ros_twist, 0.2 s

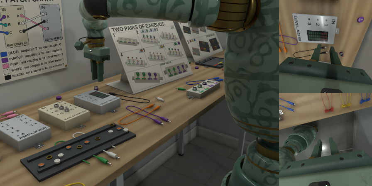R 308 -414 194, 1 1 -100, 26 -97 -1, 25. L 545 366 93, -2 3 -100, 100 9 -2, 30. Base. Camera -367 832 405, 76 -55 -35, -59 -81 0

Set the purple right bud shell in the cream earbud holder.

right_twist: {linear: {x: 0.000, y: 0.000, z: 0.000}, angular: {x: 0.00, y: 0.00, z: 0.00}}
right_gripper: {position: 0.025}
left_twist: {linear: {x: 0.213, y: -0.011, z: -0.003}, angular: {x: -0.05, y: -0.01, z: 0.79}}
left_gripper: {position: 0.030}
cmd_vel: {linear: {x: 0.000, y: 0.000}, angular: {z: 0.00}}
